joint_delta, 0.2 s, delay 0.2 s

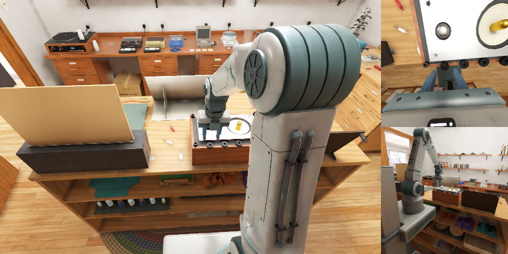R joints -6 16 0 116 1 48 4, 486 40 198, 1 1 -100, 1 -100 -1, 42. Torso joints 602. Base. Head -3 45. Camera 5 146 736, 71 -4 -71, -5 -100 0

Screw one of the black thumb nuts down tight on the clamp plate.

R500502500503500495499500 B500500500
